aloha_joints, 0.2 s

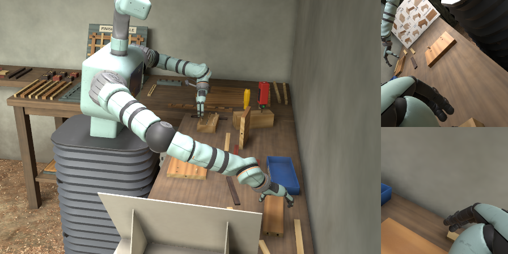R joints 68 58 -77 58 120 -30 17, 661 -311 66, 2 42 -91, 100 -4 0, 81, tips 13 -7 104, 18 87 105, 3 87 105. L joints -8 73 3 117 127 -79 -43, 320 345 90, 0 -2 -100, -17 98 -2, 18, tips 13 -24 104, 18 -54 105, 3 -55 105. Torso joints 238. Base. Camera 549 -1581 893, -13 90 -41, 99 15 2
[-0.144, 1.282, 0.050, 2.043, 2.216, -1.382, -0.758, 0.22, 0.013, -0.024, 0.104, 0.018, -0.054, 0.105, 0.003, -0.055, 0.105, 1.182, 1.007, -1.349, 1.017, 2.098, -0.524, 0.300, 1.00, 0.013, -0.007, 0.104, 0.018, 0.087, 0.105, 0.003, 0.087, 0.105, 0.238, 0.000, 0.000, 0.000]

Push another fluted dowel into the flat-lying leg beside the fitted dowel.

[-0.125, 1.247, 0.005, 2.014, 2.177, -1.377, -0.780, 0.22, 0.013, -0.024, 0.105, 0.018, -0.054, 0.106, 0.003, -0.055, 0.105, 1.182, 1.007, -1.349, 1.016, 2.097, -0.524, 0.300, 1.00, 0.013, -0.008, 0.104, 0.018, 0.087, 0.105, 0.003, 0.086, 0.105, 0.238, 0.000, 0.000, 0.000]
